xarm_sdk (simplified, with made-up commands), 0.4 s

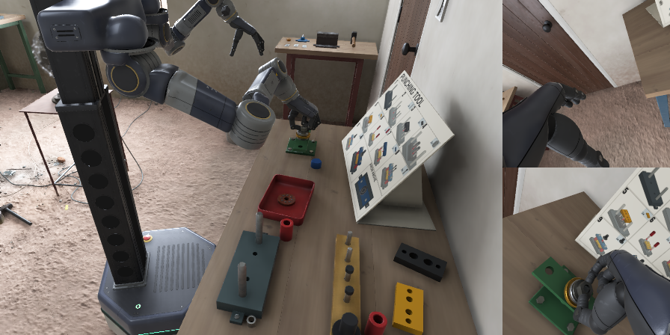R 564 -42 887, 0 1 -100, 98 -19 -1, 9, tips 19 30 107, 18 63 108, 7 45 63, -10 42 57, -22 42 51. L 425 336 1053, 0 0 -100, -100 0 0, 96, tips 15 12 123, 21 -106 124, 4 -106 125, -13 -107 122, -28 -104 102. Base. Camera 228 -1031 1425, 13 82 -55, 99 -15 0
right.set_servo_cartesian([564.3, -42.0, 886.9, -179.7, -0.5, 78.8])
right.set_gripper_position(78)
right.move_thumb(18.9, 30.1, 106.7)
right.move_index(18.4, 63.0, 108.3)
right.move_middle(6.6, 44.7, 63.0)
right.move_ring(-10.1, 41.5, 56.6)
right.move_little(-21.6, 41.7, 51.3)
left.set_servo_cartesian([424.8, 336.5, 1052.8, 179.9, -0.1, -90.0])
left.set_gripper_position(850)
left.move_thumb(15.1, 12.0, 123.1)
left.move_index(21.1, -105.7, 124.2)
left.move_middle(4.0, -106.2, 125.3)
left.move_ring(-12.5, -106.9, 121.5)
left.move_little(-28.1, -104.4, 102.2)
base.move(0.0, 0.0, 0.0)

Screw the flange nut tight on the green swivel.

right.set_servo_cartesian([562.4, -38.7, 886.4, -179.9, -0.2, 34.2])
right.set_gripper_position(0)
right.move_thumb(17.9, 46.1, 97.7)
right.move_index(21.5, 44.1, 97.2)
right.move_middle(6.6, 45.1, 62.6)
right.move_ring(-10.1, 43.5, 55.6)
right.move_little(-21.1, 41.5, 51.3)
left.set_servo_cartesian([425.2, 337.1, 1052.3, 179.8, -0.1, -90.0])
base.move(0.1, 0.1, 0.0)
